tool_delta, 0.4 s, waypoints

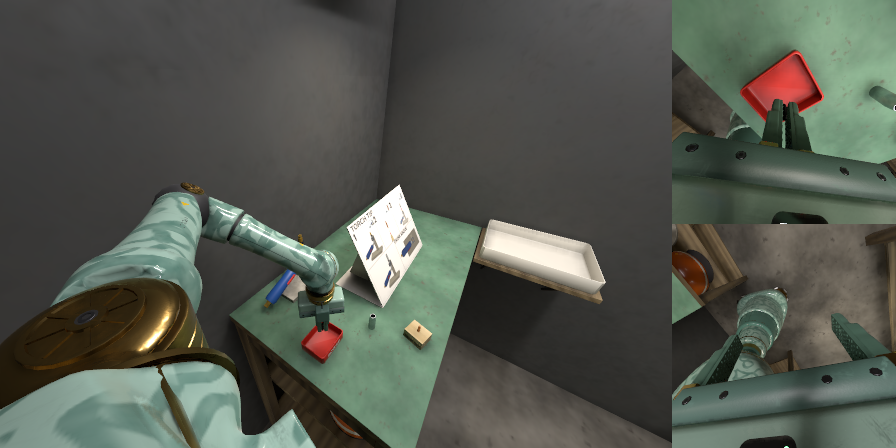R 386 266 -101, 0 100 0, 67 0 -74, 110. L -37 565 395, 1 100 0, 99 -1 15, 6. Base. Head 48 31. Camera 1503, 0 52 85, 100 0 0

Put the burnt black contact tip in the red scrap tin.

R500500500 L502498517500500500494 B500500500
